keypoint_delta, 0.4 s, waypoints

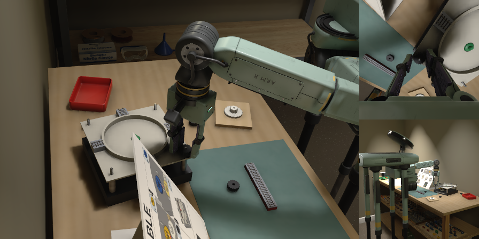R 58 598 648, 0 100 0, -85 0 52, 33. Base. Camera 703, 5 63 78, 100 -7 0

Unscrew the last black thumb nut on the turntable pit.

R500499501462501474537501524 B500500500
